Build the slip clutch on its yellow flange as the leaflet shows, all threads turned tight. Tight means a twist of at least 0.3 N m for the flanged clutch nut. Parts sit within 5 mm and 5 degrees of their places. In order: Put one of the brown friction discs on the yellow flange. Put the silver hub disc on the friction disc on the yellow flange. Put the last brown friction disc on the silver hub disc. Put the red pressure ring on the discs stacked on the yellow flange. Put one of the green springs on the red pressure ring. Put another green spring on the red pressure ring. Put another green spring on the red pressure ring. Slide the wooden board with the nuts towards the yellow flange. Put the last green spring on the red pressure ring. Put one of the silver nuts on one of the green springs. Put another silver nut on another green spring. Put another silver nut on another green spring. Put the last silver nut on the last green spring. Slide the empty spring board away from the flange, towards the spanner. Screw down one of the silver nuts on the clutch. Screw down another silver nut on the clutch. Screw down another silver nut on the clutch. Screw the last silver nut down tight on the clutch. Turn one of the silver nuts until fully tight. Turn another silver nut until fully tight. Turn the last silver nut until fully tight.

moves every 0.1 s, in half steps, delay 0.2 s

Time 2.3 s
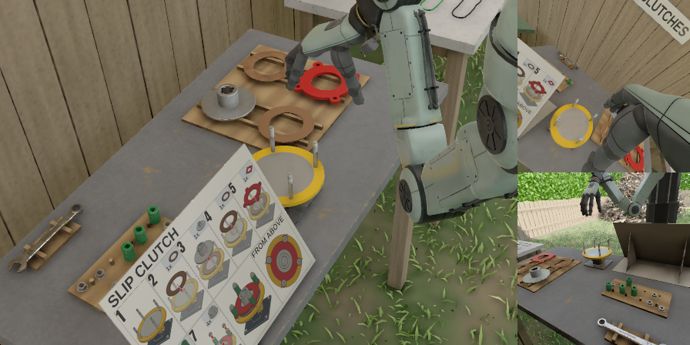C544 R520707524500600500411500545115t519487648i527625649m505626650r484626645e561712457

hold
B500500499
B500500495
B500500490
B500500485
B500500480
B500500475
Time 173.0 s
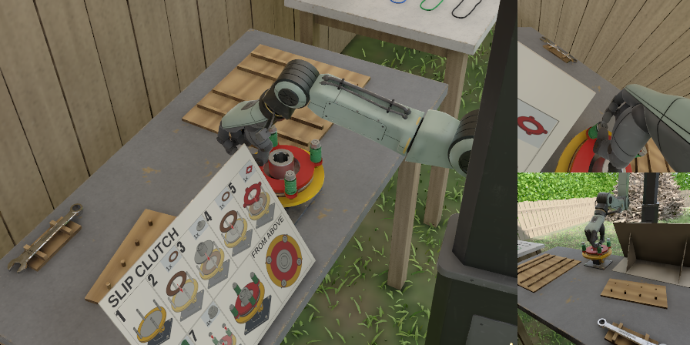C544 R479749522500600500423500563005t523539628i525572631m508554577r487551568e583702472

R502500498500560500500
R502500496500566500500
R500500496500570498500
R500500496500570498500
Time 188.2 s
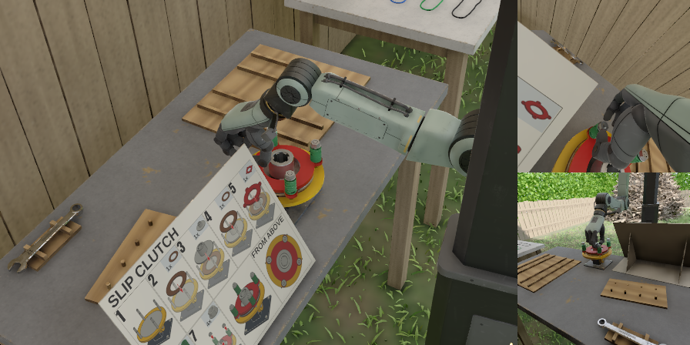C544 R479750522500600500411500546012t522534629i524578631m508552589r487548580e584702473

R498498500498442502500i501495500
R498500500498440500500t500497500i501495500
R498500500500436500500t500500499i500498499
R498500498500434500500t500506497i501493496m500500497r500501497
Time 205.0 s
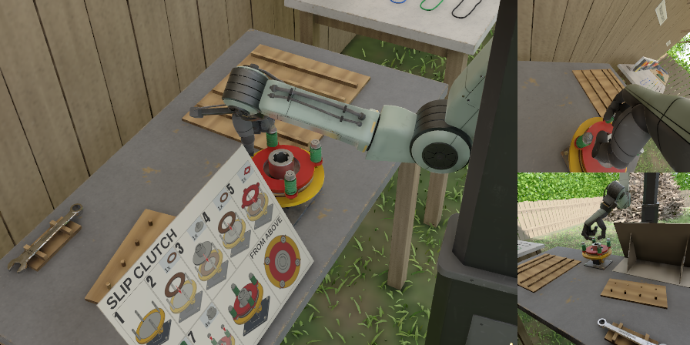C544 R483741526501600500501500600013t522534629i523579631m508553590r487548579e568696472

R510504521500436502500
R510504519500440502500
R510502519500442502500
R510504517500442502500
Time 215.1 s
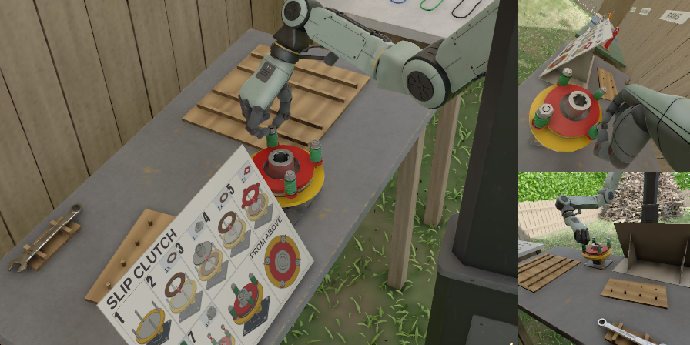C544 R492749545500600500419500442006t521537629i525572631m508553583r487549574e570688503

R504500500500574500500
R504500500500570502500m500500497r500501497
R502500500500564502500
R502500498500562500500
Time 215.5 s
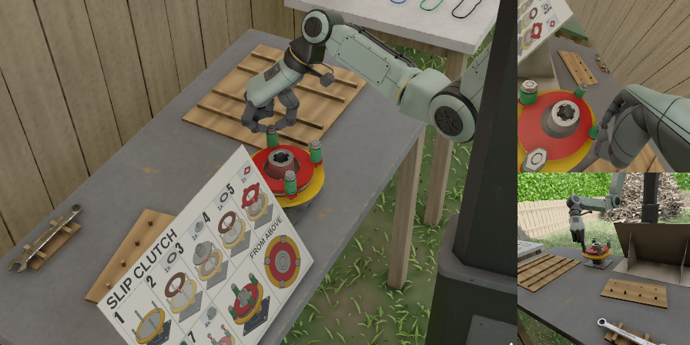C544 R492749545501600499400501495006t521537629i524572631m508553579r487549571e581697489

R502500498502562500500t503516492m500501498r500501498
R502500498502560500500
R502500498500558500500
R502500498500558500500
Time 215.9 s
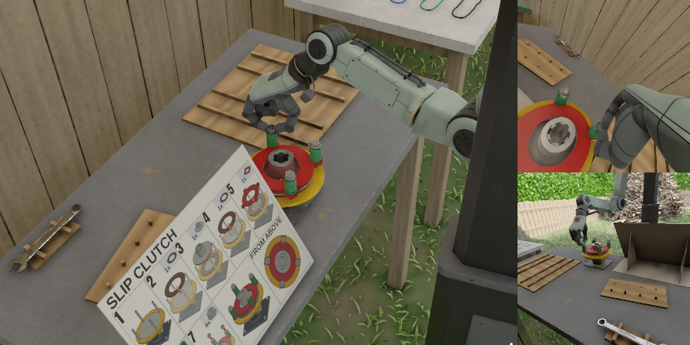C544 R493749545500600499409500542006t521537629i524572631m508553576r487550568e586701480

R502500498502558500500
R502500498502558500500
R500500498500560500500
R500500498500560500500
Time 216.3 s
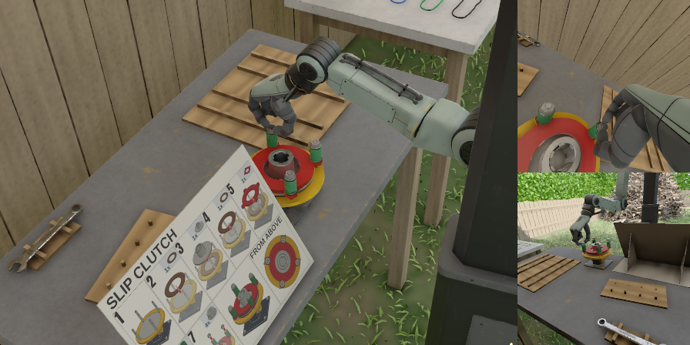C544 R493749545500600500436500577007t522537629i524572631m508554575r487551567e586702476

R500500496500560500500
R500500496500564498500
R500500496500568498500
R498500496500572498500
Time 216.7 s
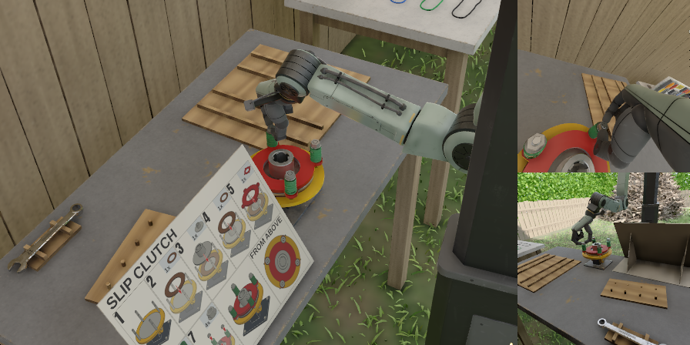C544 R494749545499600500476500597007t522537629i524572631m508554575r487551567e581700475

R498500496500576498500
R498500496500578498500
R498500498500574498500t502510496i502491496
R498500498500562498500t500502499i500498499
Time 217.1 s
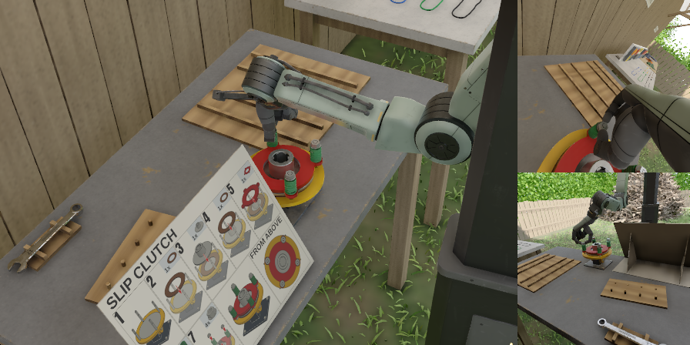C544 R494749544499600500531500595007t522537629i524572631m508554575r487551567e567695479

R498500498500544500500t500499500i500501500
R498500500500522500500
Rt501498500i500501500
Ri500502500
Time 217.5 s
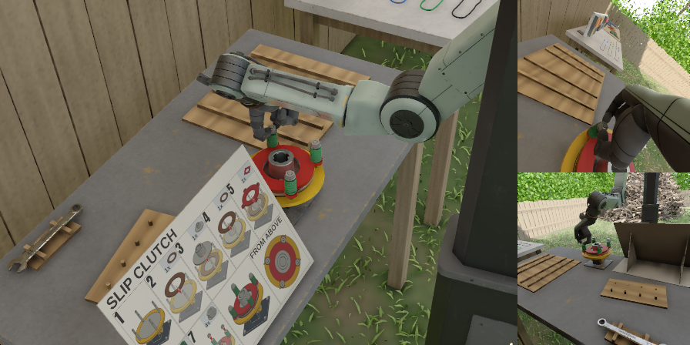C544 R494749544499600501570500572007t521537629i524572631m508554575r487551567e554687484

Rt500495500i499505500
Rt500497500i499506500m500499506r500498505
Rt500499500i499504500m500498509r500499506
R500500500500492500500t500502499m500498509r500500508
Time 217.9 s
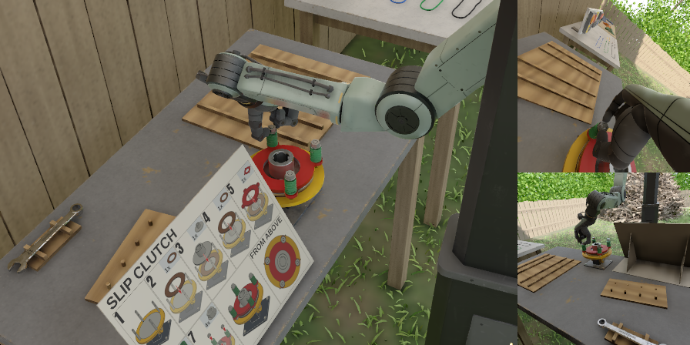C544 R494749544500600500572500570011t522534629i524574631m508554575r487551567e553686484

R500500500500480500500i500500499m500500507r500499507
R500500500500458500500m500501505r500499506
R502500502500434500500m500501504
R502500504500422500500r500499502
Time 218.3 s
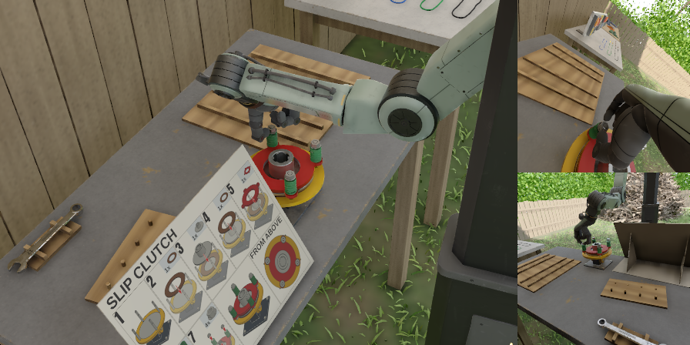C544 R494749544500600500566500575012t522534629i523578631m508552585r487550575e555688483

R502500502500422502500
R500500502500424502500
R500500504502428502500
R498500502502432502500
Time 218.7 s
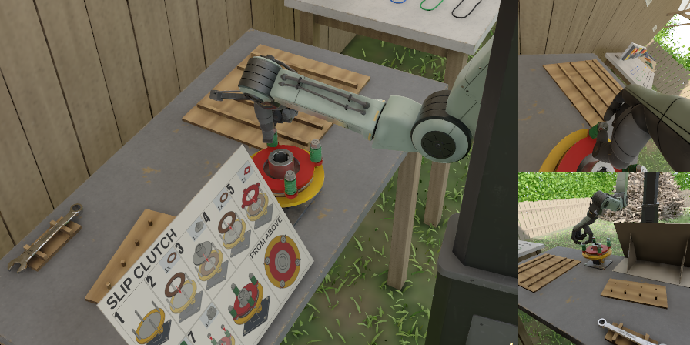C544 R494749544500600499518500598012t522535628i523578630m508553589r487548579e570697478

R500500502500436502500
R500500502500438502500
R498500502500440502500
R498500502500442502500
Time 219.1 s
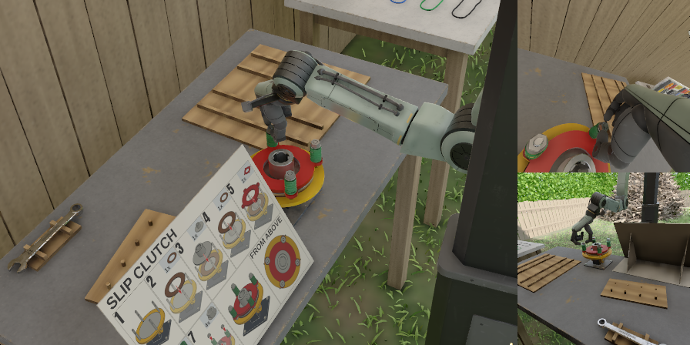C544 R493749545500600500466500594012t522535628i523578630m508553589r487548579e582701475

R498500502498442502500
R498500500498444500500
R498500500500444500500
R498500500500442500500
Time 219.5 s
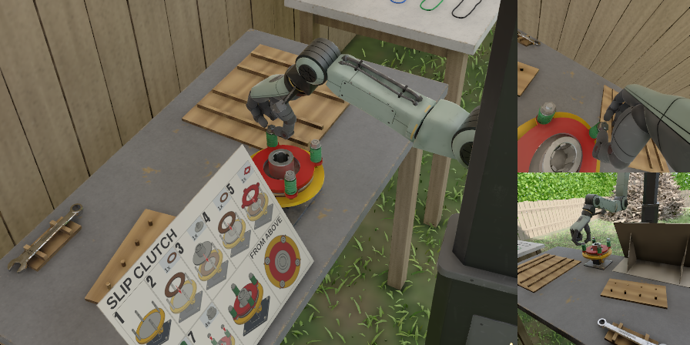C544 R493749545500600500428500569012t522535628i523578630m508553589r487548579e587702476

R498500500498440500500
R498500502498440500500
R498500502498440500500t500502500i500498500
R498500500498436500500t501505500i501495500
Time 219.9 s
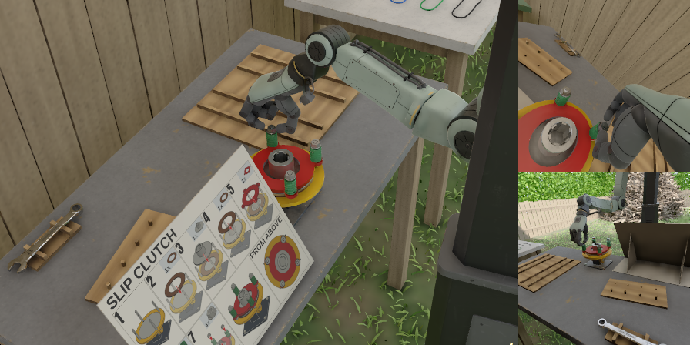C544 R492749545500600500405500531012t522535628i523578630m508553589r487548579e585700482

R498500498500432500500
R500498498500428500500t500499500i500495500
R498498498498424500500i500495500
R496500498498422498500i500495500
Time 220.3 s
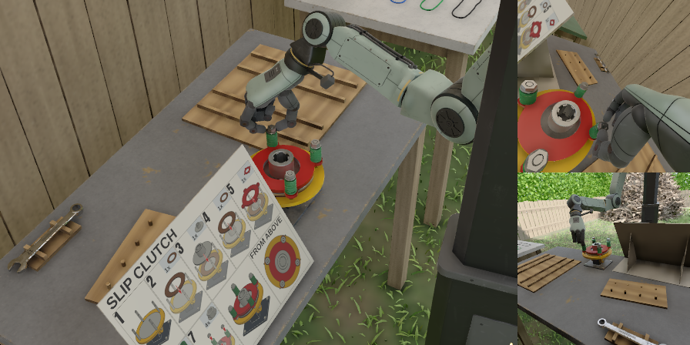C544 R492750545500600500402500482008t522537629i524574630m508553589r487548579e579696492

R498500498498424498500t501504498i501497498m500500499
R500500498500436498500t501510496i502493495m500500496r500500497
R502498498500454500500t502515494i503488493r500500496
R502498498500482500500t501514494i502488493m500500496
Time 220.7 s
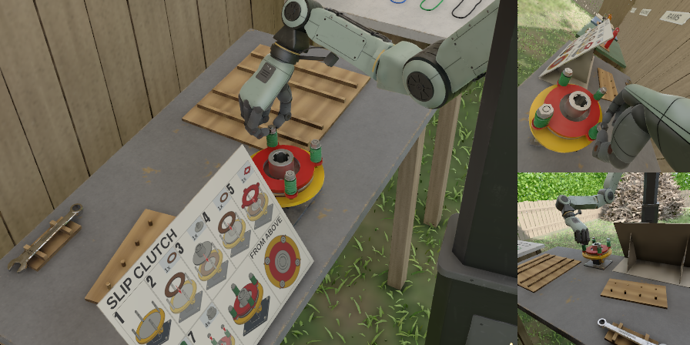C544 R491749544500600500428500431007t522535628i524571631m508553589r487548579e567685506

R502498500500512498500t501515494i502486493m500500496r500500496
R504500500500544498500i502485492m500500496
R502500502500566500500m500500496r500500497
R502500502500574500500t502515493m500500496r500501497
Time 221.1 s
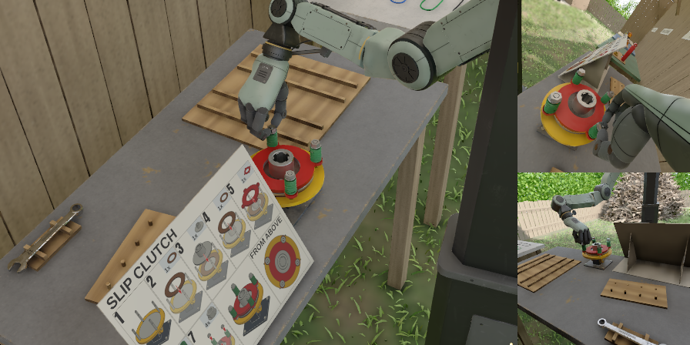C544 R491749544500600500440500420006t522537629i524572631m508553584r487548575e563681509

R504500502500576500500
R504500500500576502500m500500497r500501497
R504500500500574502500
R504500500500570500500m500501498r500501498
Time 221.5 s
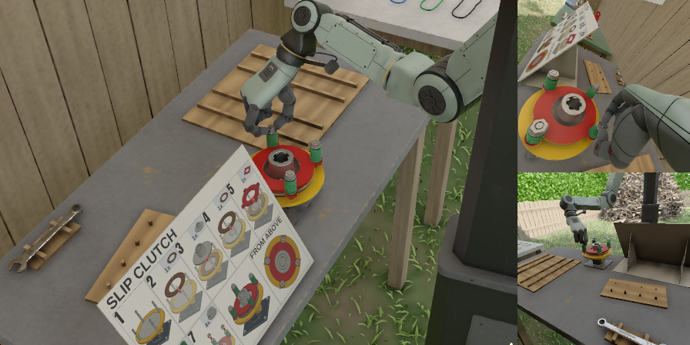C544 R492749545501600499407500462006t522537629i525572631m508553579r487549571e575692497

R502500498502566500500
R502500498502562500500
R502500498500560502500r500502499
R502500498500560500500
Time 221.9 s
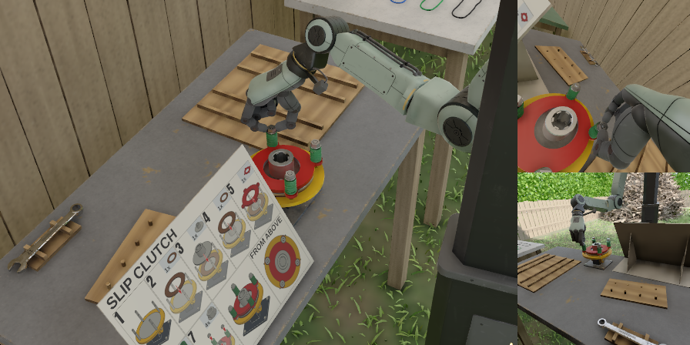C544 R492749545500600499401500515007t522537629i525572631m508554577r487550569e583699485

R502500498502558500500
R502500498502558500500
R502500498502558500500
R502500498502558500500
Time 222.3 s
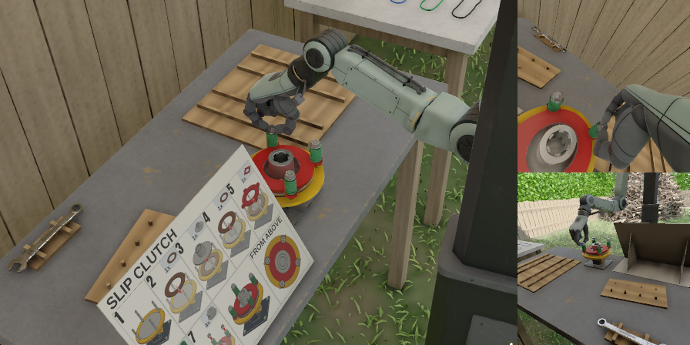C544 R493749545500600499418500557007t522537629i525572631m508554576r487552568e587701478

R500500496500560500500
R500500496500560500500
R500500496500560500500
R500500496500564498500
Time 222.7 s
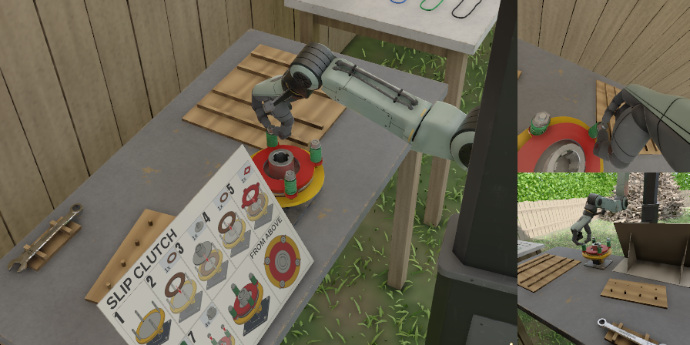C544 R494749545499600500450500587007t522537629i525572631m508554576r487552568e585702475

R500500496500570498500
R500500496502572498500
R498500496502574498500
R498500496500580500500
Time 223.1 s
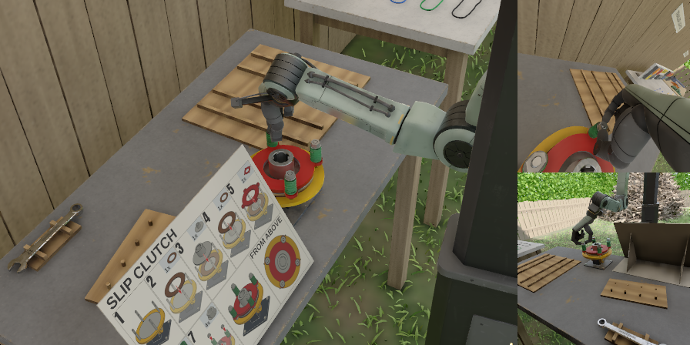C544 R494749545499600499497501600007t522537629i525572631m508554576r487552568e576699476

R498500498500580500500t502512494i501489494
R498500498500566498500t501504498i500496498
R498500498500548498500t500499500i500501500
R498500500500518498500
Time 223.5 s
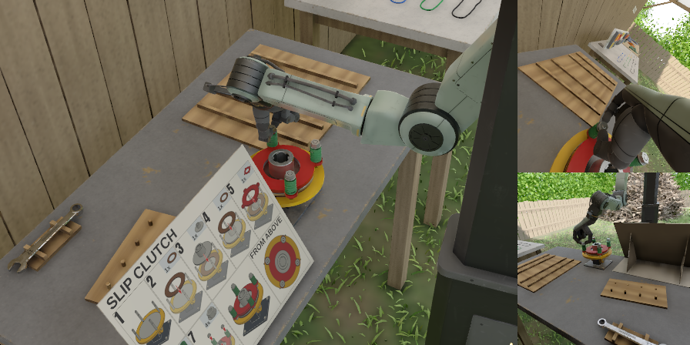C544 R494750544499600500553500585007t522537629i525572631m508554576r487552568e561691481

R498500502500488498500
R500500500498454500500t500498500i500502500
R502498500498428500500t500496500i500504500
R502498502500420500500i500505500
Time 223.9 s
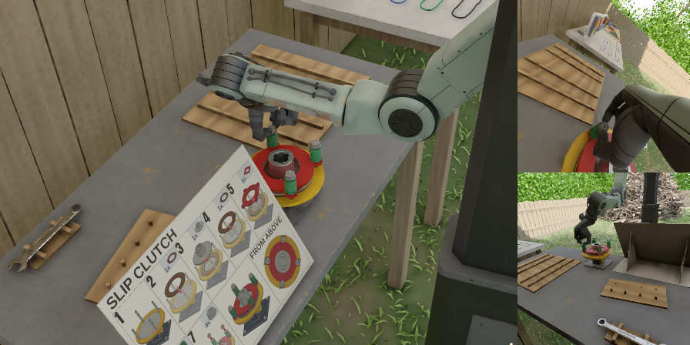C544 R494750544500600500566499575008t522536629i525572631m508554576r487552568e555688483

R500500504502424502500t500499500i499505500m500499504r500499503
R500500504502426502500i499502500m500499508r500499506
R500500504500428502500t501502500m500498509r500499506
R498500502500432502500m500500507r500499506
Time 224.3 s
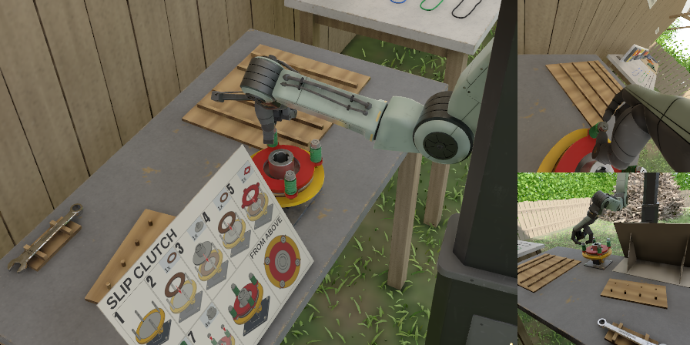C544 R494750544501600500515500599014t522533629i524578631m508553577r487552568e571697478

R498500502500438502500m500500505r500498505
R500498502500440502500m500501504r500498505
R498498502500440502500
R498500502500440502500
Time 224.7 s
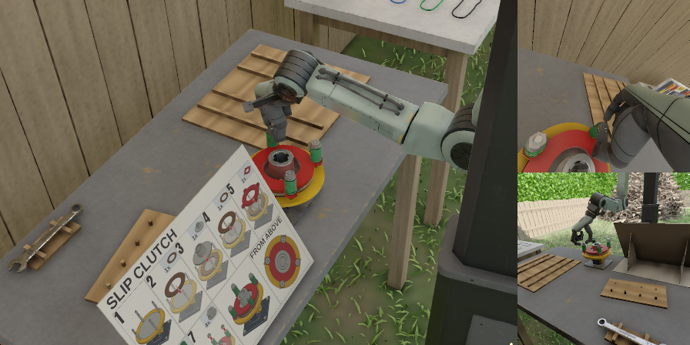C544 R493750545501600500464501593012t522534629i524578631m508552587r487550576e582701475

R498500502500442502500r500500501
R498500500500444502500
R498500500498444502500
R498500500498442500500
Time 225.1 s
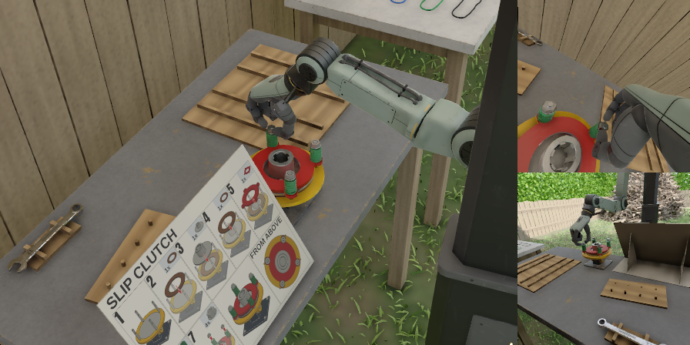C544 R493750545500600500426500568012t522535629i524578631m508553589r487548579e587702476

R498498500500442500500
R498500500500442500500
R498500500498440500500t500502500i500497500
R498500500498434500500t500505500i501494500
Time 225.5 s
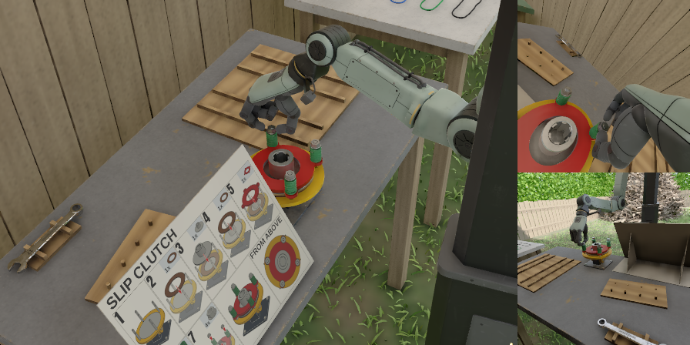C544 R493750545500600500405500530012t523535629i524578631m508553589r487548580e585700482

R498500500500430500500
R498500500500428500500t500499500i501494500
R498498498498424498500i500494499
R498498498498422498500t500499499i500499499
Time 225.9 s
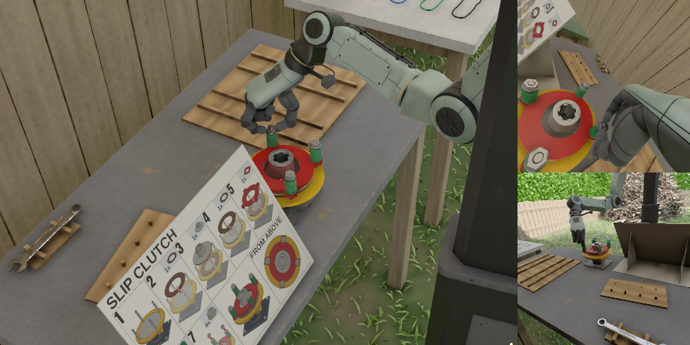C544 R492750545500600500402500480007t523537629i524573631m508553589r487548580e579696492

R500500498500426498500t500507497i501494496m500500498r500500498
R502500498500438498500t501513495i502490494m500500496r500500496
R502498498498458498500t501515494i503487493
R502498498500488498500m500500496r500500496
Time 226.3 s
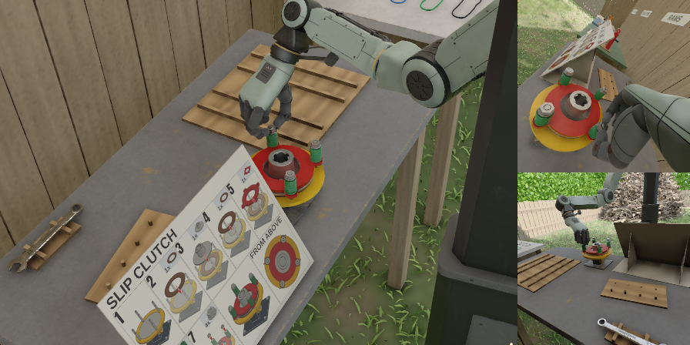C544 R491750544500600500429500430007t523536629i524571631m508553589r487548579e567685506

R502498500500520500500t501512495i502487494m500500496r500500497
R504498500500548500500t501509496i500490495m500500496r500500497
R504498502500568500500t501506497i500493497m500500496r500500497
R502500502500574500500t501503498i500496498r500501498
